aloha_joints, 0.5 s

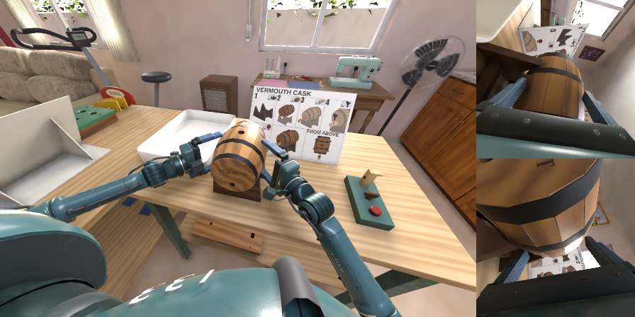R joints 17 12 -36 111 -156 26 -93, 510 47 153, 72 70 1, -1 0 100, 110. L joints 13 63 -32 115 9 5 139, 508 200 153, 76 -65 0, -1 -1 100, 110. Torso joints 349. Base. Camera 112 23 485, 73 20 -65, 27 -96 0
[0.225, 1.097, -0.560, 2.008, 0.153, 0.095, 2.432, 1.00, 0.288, 0.208, -0.630, 1.938, -2.725, 0.450, -1.618, 1.00, 0.349, 0.000, 0.000, 0.000]

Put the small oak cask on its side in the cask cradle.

[0.262, 1.078, -0.612, 2.006, 0.138, 0.110, 2.426, 1.00, 0.289, 0.177, -0.639, 1.910, -2.674, 0.443, -1.695, 1.00, 0.349, 0.000, 0.000, 0.000]
